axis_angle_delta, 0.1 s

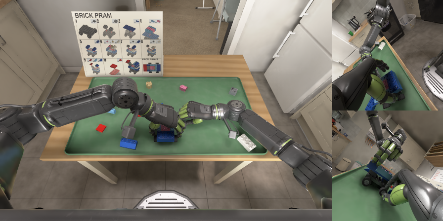R 424 -54 35, 0 70 -71, 1 71 70, 3, tips 15 33 125, 16 59 125, 6 44 74, -10 40 66, -21 39 60. L 346 0 93, -1 -1 -100, 2 100 -1, 76, tips 15 -1 124, 23 -92 125, 7 -92 125, -10 -40 62, -22 -39 56. Base. Head 0 55. Camera 95 0 594, 57 0 -82, 0 -100 0

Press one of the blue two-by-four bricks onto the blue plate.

right position: 0.0 -0.8 0.9; rotation: -0.99 -0.07 -0.14 0.1; gripper: 0.1; thumb: 0.0 0.1 -0.1; index: 0.0 -0.4 -0.1; middle: 0.0 0.0 0.0; ring: 0.0 0.0 0.0; little: 0.0 0.0 0.0
left position: 2.5 1.8 1.6; rotation: 0.02 0.03 1.00 3.1; gripper: 7.6; thumb: 0.0 0.0 0.0; index: 0.0 0.0 0.0; middle: 0.0 0.0 0.0; ring: 0.0 0.0 0.2; little: 0.1 0.0 0.1
base: 0.0 0.0 0.0
head: 0.1 -0.1
